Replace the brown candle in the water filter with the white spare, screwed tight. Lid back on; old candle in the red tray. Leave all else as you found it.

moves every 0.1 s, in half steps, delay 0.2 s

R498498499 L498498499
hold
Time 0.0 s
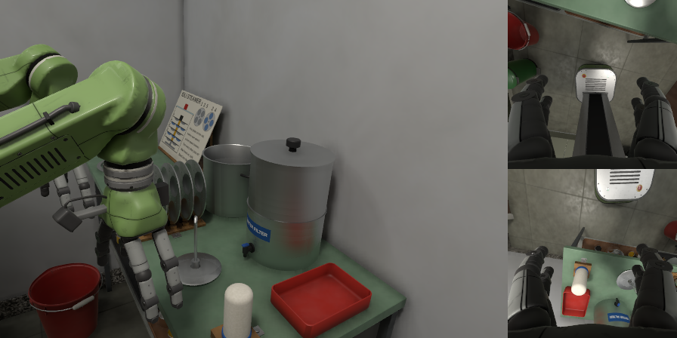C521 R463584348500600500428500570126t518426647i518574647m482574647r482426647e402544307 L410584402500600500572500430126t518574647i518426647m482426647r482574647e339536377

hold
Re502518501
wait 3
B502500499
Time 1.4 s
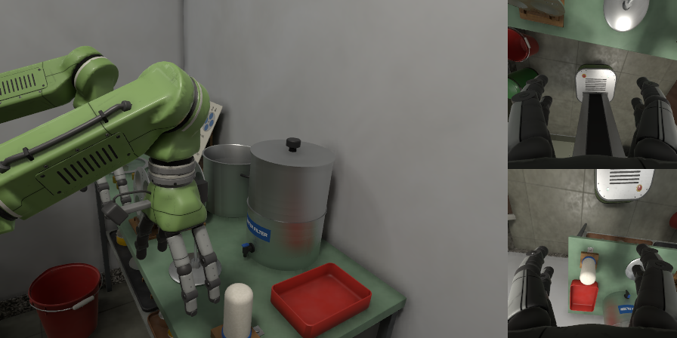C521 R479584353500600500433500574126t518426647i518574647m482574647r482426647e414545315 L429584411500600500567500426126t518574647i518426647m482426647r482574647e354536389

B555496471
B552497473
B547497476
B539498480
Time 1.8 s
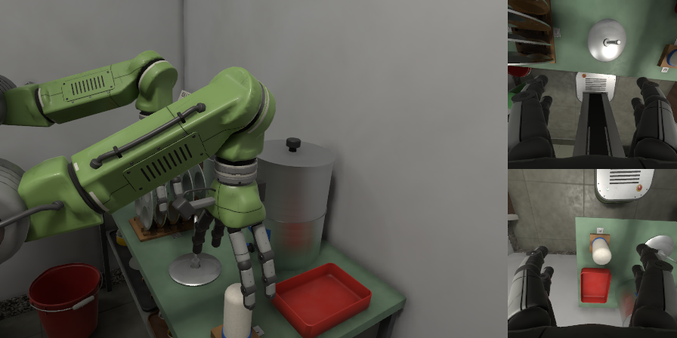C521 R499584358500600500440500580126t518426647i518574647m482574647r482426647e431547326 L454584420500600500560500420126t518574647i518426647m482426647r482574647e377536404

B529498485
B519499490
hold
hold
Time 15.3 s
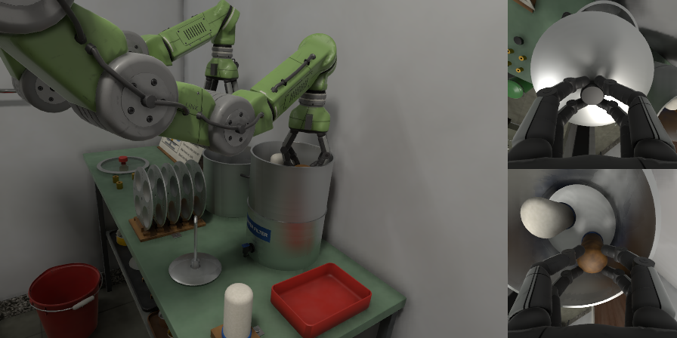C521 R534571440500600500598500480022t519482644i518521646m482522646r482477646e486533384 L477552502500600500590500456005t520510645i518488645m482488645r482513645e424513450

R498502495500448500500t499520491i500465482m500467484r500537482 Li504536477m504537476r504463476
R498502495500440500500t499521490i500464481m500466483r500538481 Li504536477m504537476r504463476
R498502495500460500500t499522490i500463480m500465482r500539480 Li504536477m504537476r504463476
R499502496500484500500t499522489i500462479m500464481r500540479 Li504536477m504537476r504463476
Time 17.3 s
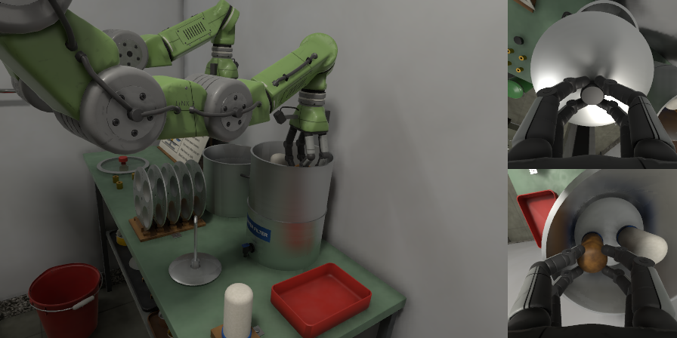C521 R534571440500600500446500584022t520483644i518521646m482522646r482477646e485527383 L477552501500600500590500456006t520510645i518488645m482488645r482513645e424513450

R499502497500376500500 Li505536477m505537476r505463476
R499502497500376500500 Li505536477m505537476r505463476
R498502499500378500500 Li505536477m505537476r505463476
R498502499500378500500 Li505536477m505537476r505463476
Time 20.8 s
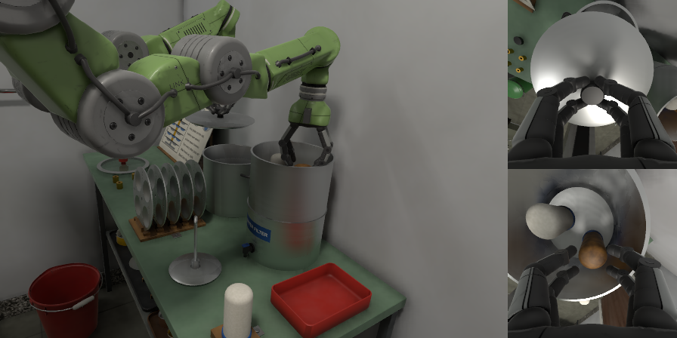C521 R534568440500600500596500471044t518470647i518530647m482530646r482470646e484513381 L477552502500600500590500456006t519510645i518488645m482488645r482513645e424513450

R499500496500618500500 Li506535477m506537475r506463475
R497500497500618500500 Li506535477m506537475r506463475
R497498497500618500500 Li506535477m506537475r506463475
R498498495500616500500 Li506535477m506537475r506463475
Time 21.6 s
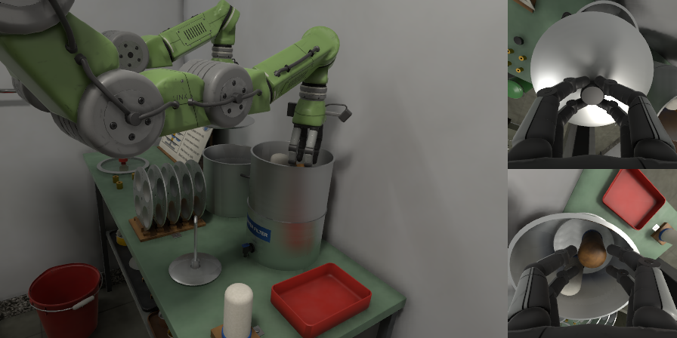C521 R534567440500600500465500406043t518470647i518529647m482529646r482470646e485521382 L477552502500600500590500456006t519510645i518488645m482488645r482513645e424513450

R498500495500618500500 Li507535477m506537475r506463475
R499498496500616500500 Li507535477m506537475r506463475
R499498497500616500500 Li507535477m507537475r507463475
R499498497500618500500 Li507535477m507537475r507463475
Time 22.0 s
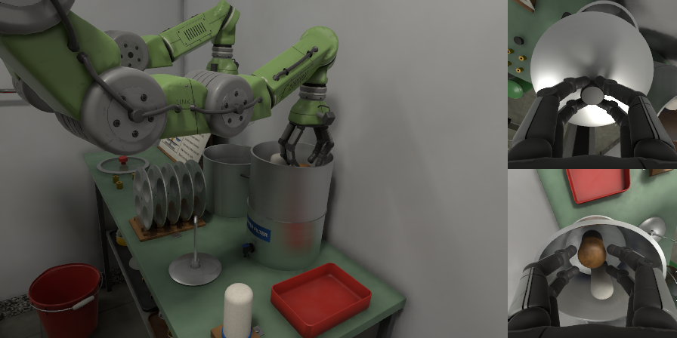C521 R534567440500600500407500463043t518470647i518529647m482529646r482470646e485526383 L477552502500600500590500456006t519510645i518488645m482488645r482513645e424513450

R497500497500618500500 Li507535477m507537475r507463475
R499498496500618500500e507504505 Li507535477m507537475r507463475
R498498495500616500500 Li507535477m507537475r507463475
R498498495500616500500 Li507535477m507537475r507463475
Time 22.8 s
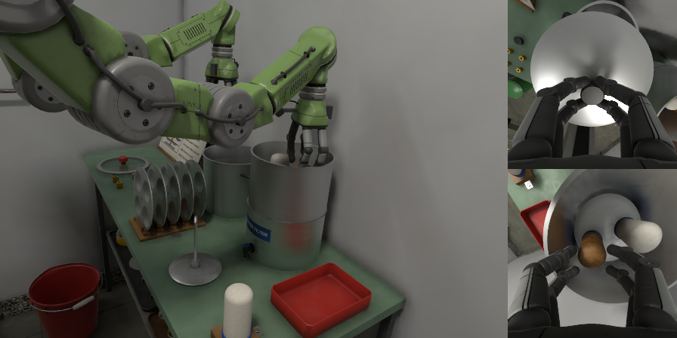C521 R534567440500600500483501599043t518470647i518529647m482529646r482471646e486531385 L477552502500600500590500456006t519510645i518488645m482488645r482513645e424513450

R498498495500618500500 Li507535477m507537475r507463475
R498496495500618500500 Li507535477m507537475r507463475
R498496495500618500500 Li507535477m507537475r507463475
R498498495500616500500 Li507535477m507537475r507463475
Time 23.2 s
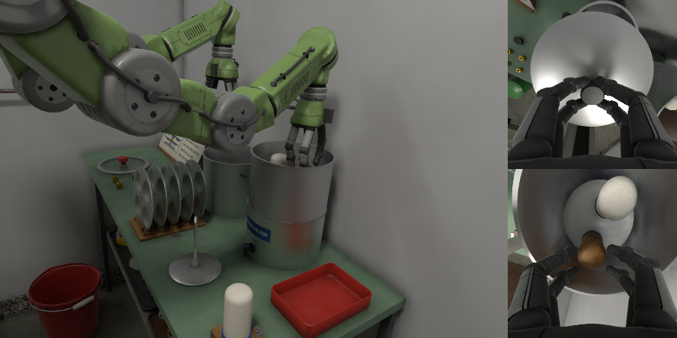C521 R534568440500600500562500579043t518470647i518529647m482529646r482471646e487533385 L477552502500600500590500456006t519510645i518488645m482488645r482513645e424513450

R498498495500612500500 Li507535477m507537475r507463475
R498502495500596500500 Li507535477m507537475r507463475
R498508495500574500500 Li507535477m507537475r507463475
R498512495501544498500 Li507535477m507537475r507463475
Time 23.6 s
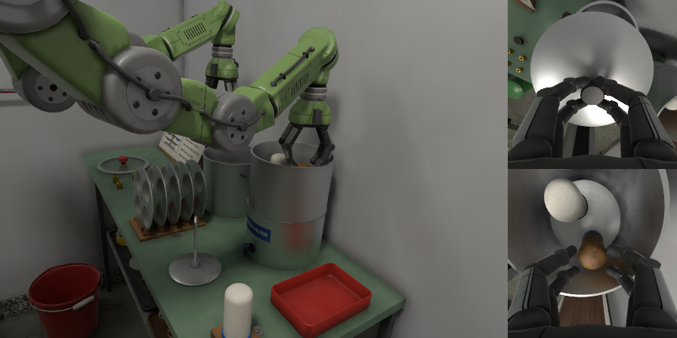C521 R534568440500600500600500510043t518470647i518529647m482529646r482471646e487533385 L477552502500600500590500456006t519510645i518488645m482488645r482513645e424513450

R498512495501522498500 Li507535477m507537475r507463475
Li507535477m507537475r507463475
Li507535477m507537475r507463475
R498498493 Li507535477m507537475r507463475
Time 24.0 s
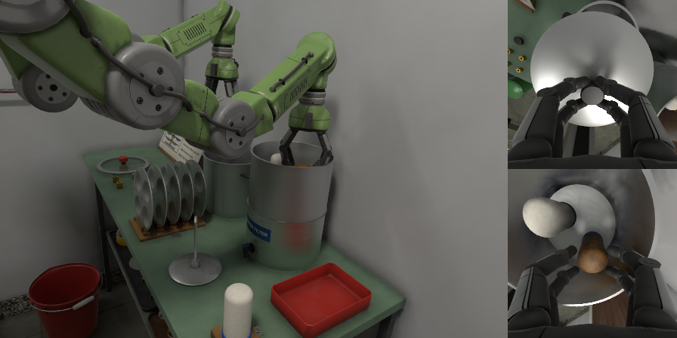C521 R534570441501600500598499481043t518470647i518529647m482528646r482471646e487535385 L477553502500600500590500456006t519510645i518488645m482488645r482513645e424513450

Li507535477m507537475r507463475
Rt500505500i500496500m500497500r500503500 Li507535477m507537475r507463475
Rt500506500i500495500m500496500r500505500 Li507535477m507537475r507463475
Rt500506500i500495500m500495500 Li507535477m507537475r507463475
Rt500506500i500495500m500501500r500504500 Li508535477m507537475r507463475
Rt500503499i500498499m500498499r500502499 Li508535477m507537475r507463475
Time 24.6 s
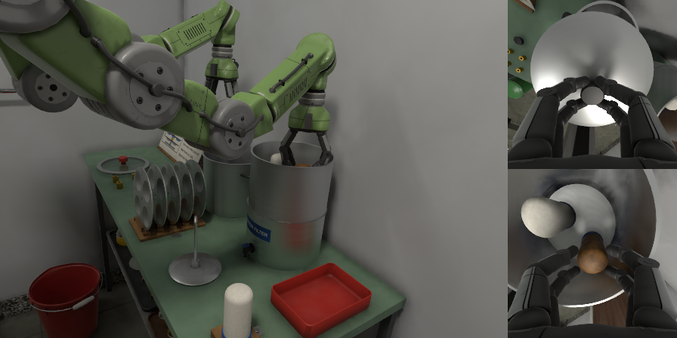C521 R534571440501600500598499481037t518474647i518527647m482527646r482473646e487535385 L477553502500600500590500456006t519510645i518488645m482488645r482513645e424513450

Rt500514495i500481494m500480494r500519494 Li508535477m507537475r507463475
Rt500524489i500466484m500464484r500534485 Li508535477m507537475r507463475
Rt500522490i500468486m500468486r500530487 Li508535477m507537475r507463475
R498500495501494503500t500515494i500476490m500475490r500525490 Li508535477m507537475r507463475
R498500495500474500500i500474489m500474489r500527489 Li508535477m508537475r508463475
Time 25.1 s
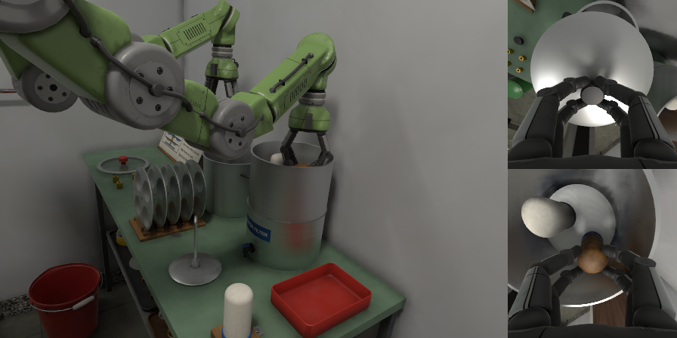C521 R534570440501600500598499481028t518478646i518522646m482524646r482477646e487535385 L477552502500600500590500456006t519510645i518488645m482488645r482513645e424513450

R498500495500446500500t499514495i500473488m500472488r500528488 Li508535477m508537475r508463475
R498500495500414500500t499515494i500472487m500471487r500529487 Li508535477m508537475r508463475
R498500495500392500500t499516494i500471487m500470487r500530487 Li508535477m508537475r508463475
R498500495500380500500i500470486m500469486r500532486 Li508535477m508537475r508463475
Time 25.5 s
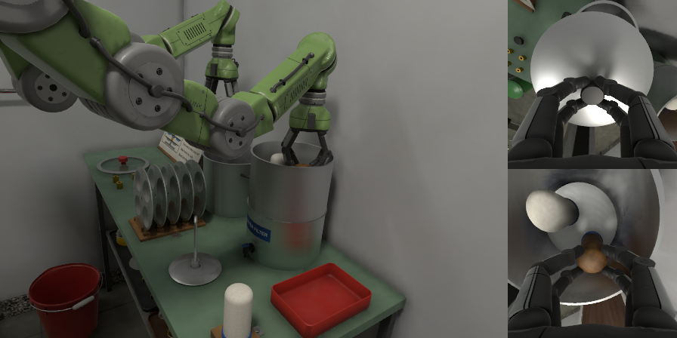C521 R534570440500600500600500499023t519482644i518521646m482522646r482477646e487535385 L477552502500600500590500456006t519510645i518488645m482488645r482513645e424513450

R498500495500378500500t499519492i500469485 Li508535477m508537475r508463475
R498500495500380500500t499520491i500468484m500468484r500533484 Li508535477m508537475r508463475
R498500495500380500500 Li508535477m508537475r508463475
R498500495500378500500t499521490i500466482m500466483r500535483 Li508535477m508537475r508463475
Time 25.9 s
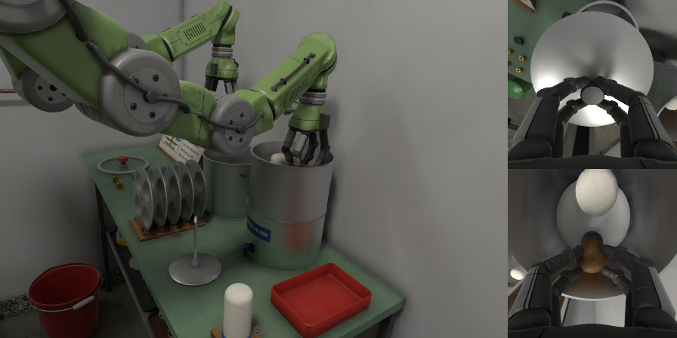C521 R534570440500600500577500564023t519482645i518521646m482522646r482477646e487534385 L477552502500600500590500456006t519510645i518488645m482488645r482513645e424513450

R499500496500378500500t499522490i500465482m500465482r500536482 Li508535477m508537475r508463475
R499500496501380498500t499523489i500464480m500464481r500537481 Li508535477m508537475r508463475
R499500496501380498500i500463479m500463480r500538480 Li508535477m508537475r508463475
R499500496500380500500t499524488i500462479m500462479r500539479 Li508535477m508537475r508463475
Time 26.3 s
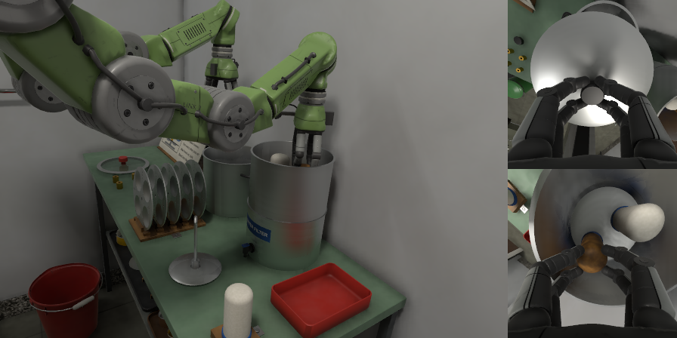C521 R534570440500600500492500600023t519482645i518521646m482522646r482477646e486532384 L477552502500600500590500456006t519510645i518488645m482488645r482513645e424513450

R499500497500380500500 Li508535477m508537475r508463475
R499500497500380500500 Li508535478m508537475r508463475
R499500497500380500500 Li508535478m508537475r508463475
R499500497500380500500 Lt496476486i508535477m508537475r508463475
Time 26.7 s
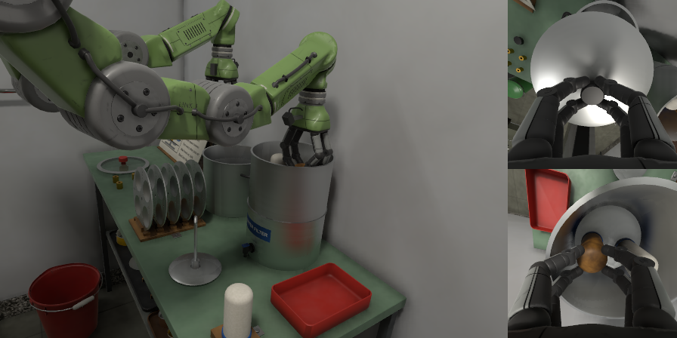C521 R534570440500600500420500560023t519482645i518521646m482522646r482477646e486529383 L477552502500600500590500456006t519510645i518488645m482488645r482513645e424513450

R499500497500380500500 Li508535477m508537475r508463475
R499500497500380500500 Li508535478m508537475r508463475
R498500499502380501500 Li508535478m508537475r508463475
R498500499502380501500 Li508535478m508537475r508463475
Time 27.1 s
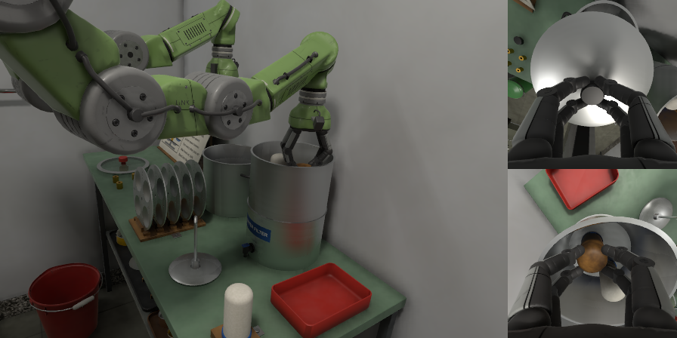C521 R534570440500600500401500489023t519482644i518521646m482522646r482477646e485526383 L477552502500600500590500456006t519510645i518488645m482488645r482513645e424513450

R496500499500380500500 Li508535478m508537475r508463475
R496500499500380500500 Li508535478m508537475r508463475
R496500499500380500500 Li508535478m508537475r508463475
R496500499502380501500 Li508535478m508537475r508463475
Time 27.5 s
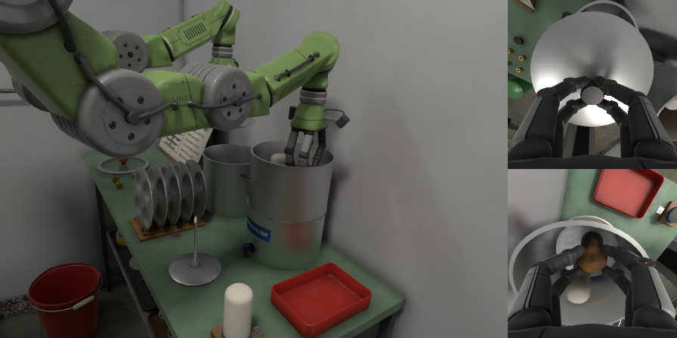C521 R534570440500600500452500412023t519482644i518521646m482522646r482477646e485522382 L477552502500600500590500456006t519510645i518488645m482487645r482513645e424513450

R497500497502380501500 Li508535478m508537475r508463475
R497500497500382500500 Li508535478m508537475r508463475
R496500499500382500500 Li508535478m508537475r508463475
R495500496500380500500e500492500 Li508535478m508537475r508463475
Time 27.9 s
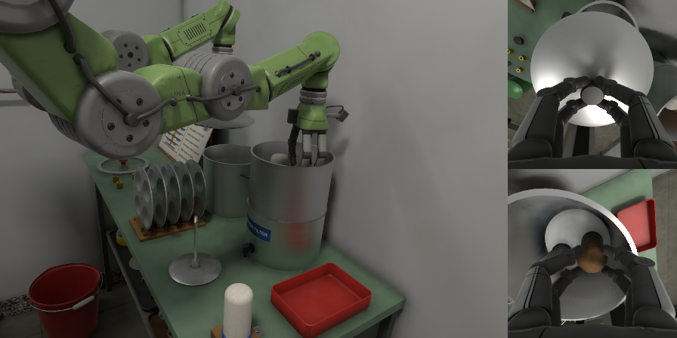C521 R534570440500600500535500406023t519482644i518521646m482522646r482477646e484518381 L477552502500600500590500456006t519510645i518488645m482487645r482513645e424513450

R495500496500384500500e502498501 Li508535478m508537475r508463475
R497500497500400500500 Li508535478m508537475r508463475
R497500497500424500500 Li508535478m508537475r508463475
R495500496500460500500 Li508535478m508537475r508463475
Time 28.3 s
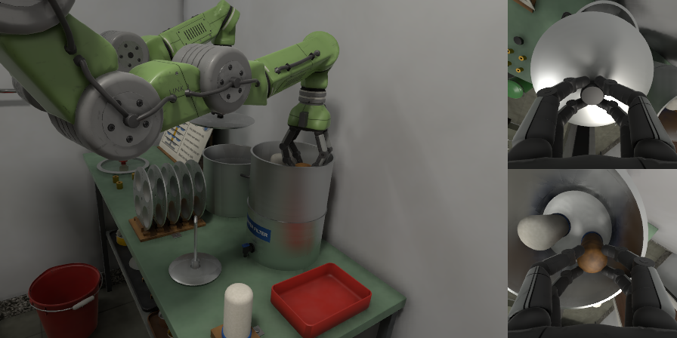C521 R534570440501600500593499463023t519482644i518521646m482522646r482477646e483516381 L477553502500600500590500456006t519510645i518488645m482487645r482513645e424513450

Li508535478m508537475r508463475
Li508535478m508537475r508463475
R498500495 Li508535478m508537475r508463475
Rt499523489i500463479m500463480r500538480 Li508535478m508537475r508463475
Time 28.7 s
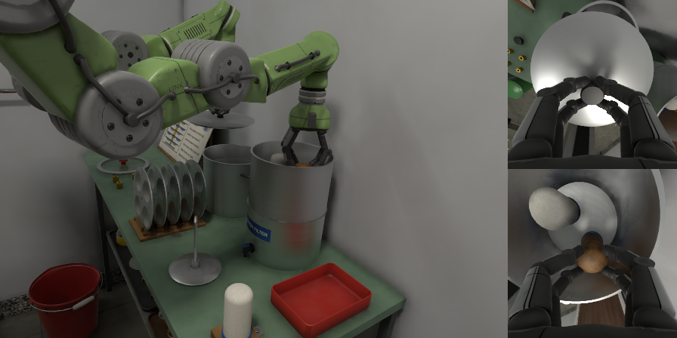C521 R534570440501600500600499497023t519482644i518521646m482522646r482477646e483514381 L477553502500600500590500456006t519510645i518488645m482487645r482513645e424513450

R498498495t499514495i500475489m500474489r500526489 Li508535478m508537475r508463475
Rt499498500i500495498m500494498r500506498 Li508535478m508537475r508463475
Rt499489502i500508501m500507501r500494501 Li508535478m508537475r508463475
Rt499488502i500509501m500508501r500492501 Li508535478m508537475r508463475
Rt500488502i500510501m500509501r500492501 Li508535478m508537475r508463475
R499496497t500496500i500507500m500505500r500495500 Li508535478m508537475r508463475
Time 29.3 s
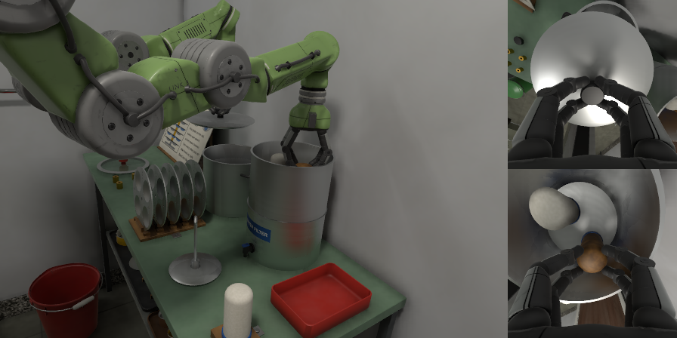C521 R534570440500600500600500497027t519479645i518522646m482523646r482477646e483514381 L477553502500600500590500456006t519510645i518488645m482487645r482513645e424513450

R499488497500504500500i500502500m500501500r500499500e505482504 Li508535477m508537474r508463474e503502503
R499484497500516500500t500502500i500499500e505488504 Li508535477m508537474r508463474
R499484497500542500500m500499500r500501500e505496504 Li508535478m508537475r508463475
R499490496502572501500 Li508535478m508537475r508463475
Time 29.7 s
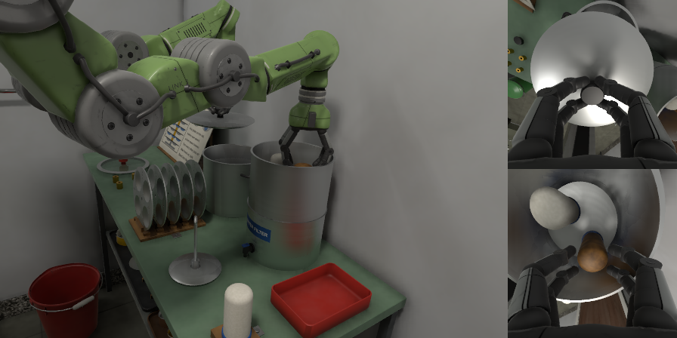C521 R534569440500600500600500496046t518469646i518531647m482531647r482469646e483513381 L477552502500600500590500456006t519510645i518488645m482487645r482513645e424513450

R499492496502598501500 Li508535478m508537475r508463475
R498496495500616500500 Li508535477m508537475r508463475
R497498497500622500500 Li508535477m508537475r508463475
R499500497500624500500 Li509535478m508537475r508463475
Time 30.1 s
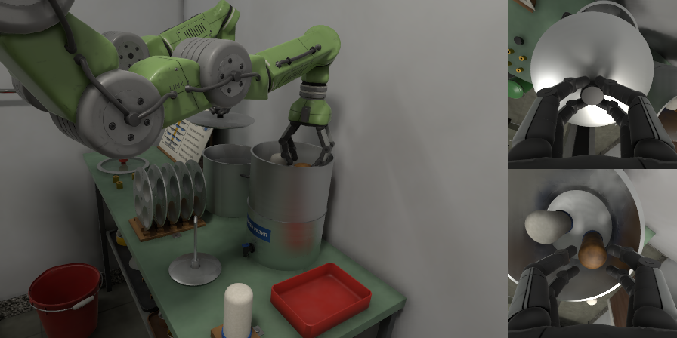C521 R534567440500600500588500452043t518470647i518530647m482530647r482470646e484514381 L477552502500600500590500456006t519510645i518488645m482488645r482513645e424514450

R499500497500624500500 Li509535478m508537475r508463475
R499498496500626500500 Li509535478m508537475r508463475
R497498497500624500500 Li509535478m508537475r508463475
R497498497500624500500 Li509535478m508537475r508463475
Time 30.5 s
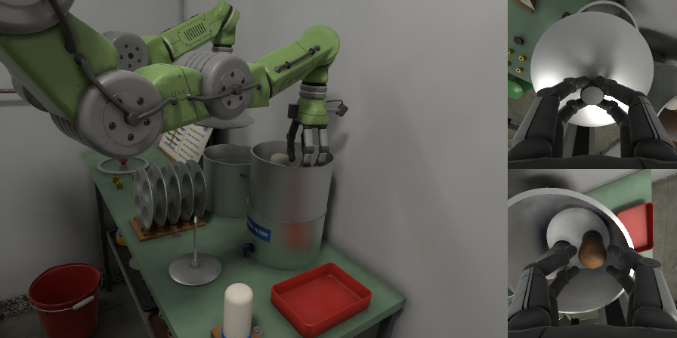C521 R534567440500600500519500402043t518471647i518530647m482530647r482470646e484519382 L477552502500600500590500456006t519510645i518488645m482488645r482513645e424514450

R499498497500624500500 Li509535478m508537475r508463475
R499498496500624500500 Li509535478m508537475r508463475
R499498496500624500500 Li509535478m508537475r508463475
R499498496500624500500 Li509535478m508537475r508463475
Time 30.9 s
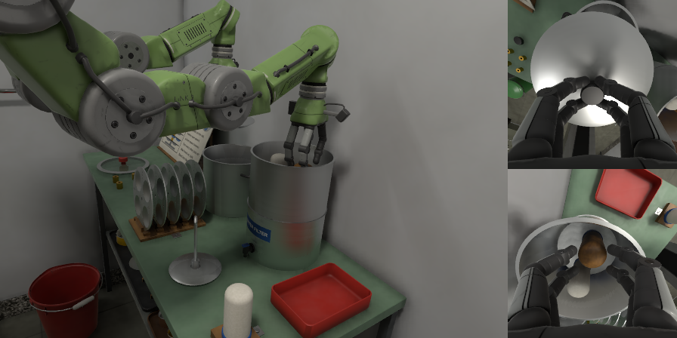C521 R534567440500600500444500417043t518471647i518530647m482530647r482470646e485523383 L477552502500600500590500456006t519510645i518488645m482488645r482513645e424514450

R499498497500624500500 Li509535478m508537475r508463475
R497498497500624500500 Li509535478m508537475r508463475
R497498497500624500500e505506504 Li509535478m508537475r508463475
R498498495500624500500 Li509535478m508537475r508463475
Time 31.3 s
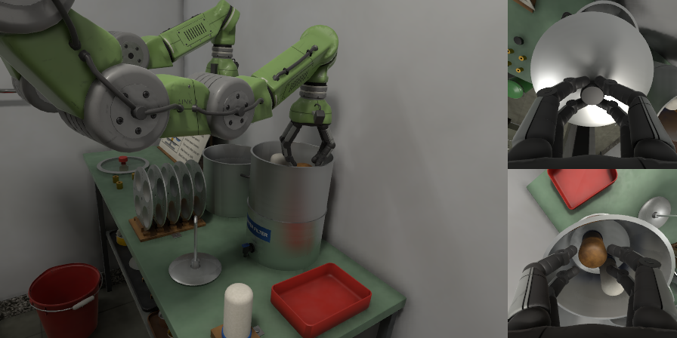C521 R534567440500600500400500501043t518471647i518530647m482530647r482470646e486527384 L477552502500600500590500456006t519510645i518488645m482488645r482513645e424514450

R498498495500624500500e503500503 Li509535478m508537475r508463475
R499498496500626500500e504498501 Li509535478m508537475r508463475
R499498497502624501500e504496501 Li509535478m508537475r508463475
R498498495502624501500e504498501 Li509535478m508537475r508463475
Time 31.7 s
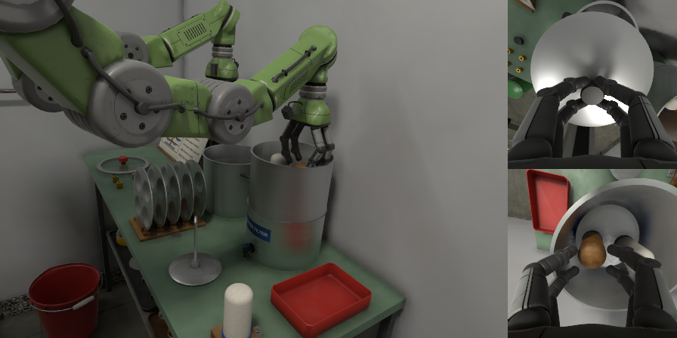C521 R534567440500600500438500578043t518471647i518530647m482530647r482470646e486529384 L477552502500600500590500456006t519510645i518488645m482488645r482513645e424514450

R498498495500624500500e503498503 Li509535478m508537475r508463475
R498498495500626500500e503498503 Li509535478m508537475r508463475
R497498497500626500500 Li509535478m508537475r508463475
R499496497500624500500 Li509535478m508537475r508463475
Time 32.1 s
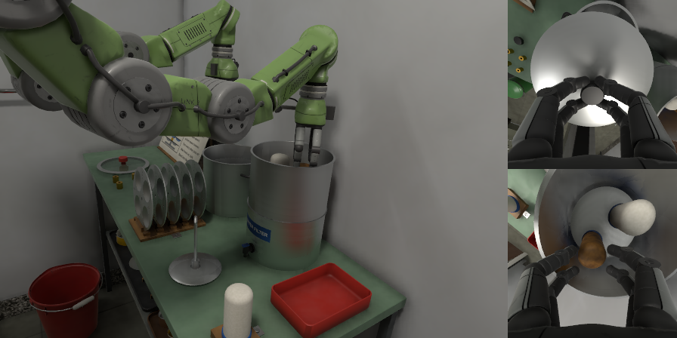C521 R534567440500600500521500598043t518471647i518530647m482530647r482470646e486528384 L477552502500600500590500456006t519510645i518488645m482488645r482513645e424514450

R499498496500624500500 Li509535478m508537475r508463475
R499500496500618500500 Li509535478m508537475r508463475
R498504495500602500500 Li509535478m508537475r508463475
R498508495500578500500 Li509535478m508537475r508463475
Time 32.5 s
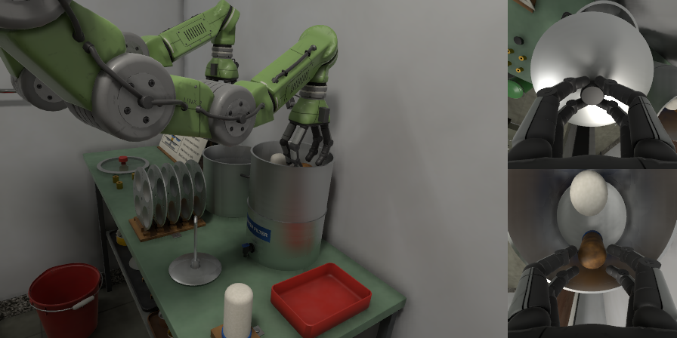C521 R534567440500600500589500545043t518471647i518530647m482530647r482470646e486530385 L477552502500600500590500456006t519510645i518488645m482488645r482513645e424514450

R498516495501548498500 Li509535478m508537475r508463475
R498518495501522498500 Li509535478m508537475r508463475
Li509535478m508537475r508463475
R498502495 Li509535478m508537475r508463475
